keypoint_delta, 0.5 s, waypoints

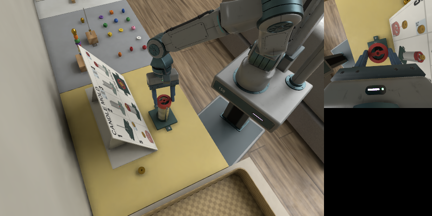R 35 731 484, 10 93 -35, -96 0 -27, 59. Camera 873, 3 85 52, 100 -4 0

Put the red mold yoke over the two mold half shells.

R500514500486501496513501504
